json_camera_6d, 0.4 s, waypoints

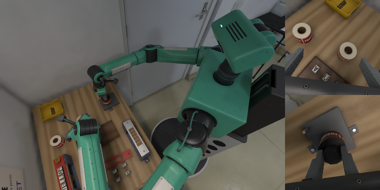R -240 7 878, -1 56 83, 26 81 -53, 32. L -339 158 691, -60 14 79, 47 -74 49, 110. Base. Camera 823, 1 -55 -83
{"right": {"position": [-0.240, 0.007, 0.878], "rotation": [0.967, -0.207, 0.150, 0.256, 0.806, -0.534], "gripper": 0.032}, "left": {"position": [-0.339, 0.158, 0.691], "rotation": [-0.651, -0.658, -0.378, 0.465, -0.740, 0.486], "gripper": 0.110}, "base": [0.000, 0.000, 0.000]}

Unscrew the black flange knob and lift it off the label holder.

{"right": {"position": [-0.241, 0.007, 0.877], "rotation": [0.403, -0.755, 0.516, 0.915, 0.340, -0.217], "gripper": 0.021}, "left": {"position": [-0.340, 0.159, 0.691], "rotation": [-0.652, -0.658, -0.378, 0.465, -0.740, 0.486], "gripper": 0.110}, "base": [0.000, 0.000, 0.000]}
